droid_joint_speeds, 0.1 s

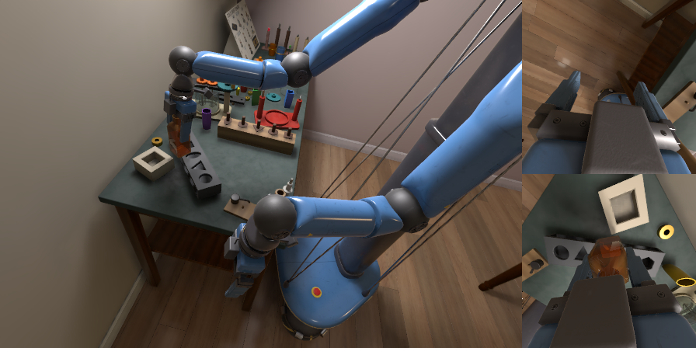R joints -4 39 57 6 -89 -38, 685 -148 912, 13 12 -98, 68 -74 0, 56. L joints 10 4 101 2 -91 -10, 512 280 865, 26 0 -97, 0 -100 0, 94. Torso joints 728. Base. Camera 554 524 1439, -17 -68 -71, -99 9 15

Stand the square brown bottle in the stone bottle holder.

[0.00, -0.01, 0.02, 0.00, -0.01, 0.00, 0.51, 0.01, 0.00, 0.01, 0.00, 0.00, 0.00, 0.00, 0.000, 0.124, -0.136, 0.23]
